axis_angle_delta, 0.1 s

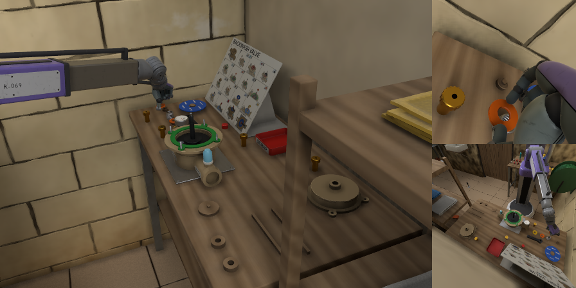R 776 282 61, 0 1 -100, 57 82 1, 11, tips 17 25 104, 17 72 105, 7 32 75, -8 28 68, -17 31 59. Base. Camera 170 -1062 694, 47 73 -49, 83 -56 -4

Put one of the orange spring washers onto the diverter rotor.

position: -0.9 -5.7 2.7; rotation: -0.01 0.00 -1.00 5.0; gripper: 0.0; thumb: 0.0 0.5 -0.2; index: 0.1 -0.6 -0.2; middle: 0.0 0.0 -0.3; ring: 0.0 0.0 -0.3; little: 0.1 0.0 -0.1
base: 0.0 0.0 0.0
